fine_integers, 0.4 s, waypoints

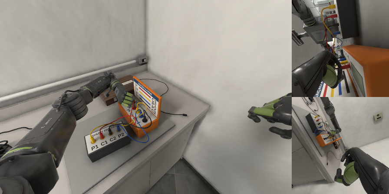R 384 -200 1191, 48 13 -87, 25 93 27, 14, tips 17 27 106, 17 68 108, 6 44 74, -10 40 66, -21 39 60. L 527 233 1014, 21 -85 -48, 95 30 -12, 0, tips 16 -39 105, 19 -53 107, 7 -45 63, -10 -43 56, -22 -42 51. Base. Camera 100 26 1441, 74 26 -62, 33 -94 0
38377,-20001,119111,4366,26210,2872,1379,1728,2679,10633,1717,6763,10753,629,4352,7395,-960,4009,6627,-2106,3887,5964,52713,23299,101414,12293,18195,-8723,0,1570,-3863,10535,1904,-5287,10725,668,-4480,6279,-989,-4299,5574,-2176,-4189,5059,0,0,0

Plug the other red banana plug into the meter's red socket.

38432,-19952,119108,4362,26223,2840,1397,1705,2647,10671,1683,6739,10749,629,4380,7333,-965,4008,6546,-2083,3881,5967,52559,23430,99474,12302,18349,-8739,0,1962,-5596,9398,2301,-3466,9468,668,-4462,6254,-1002,-4326,5562,-2137,-4190,5053,1,4,1
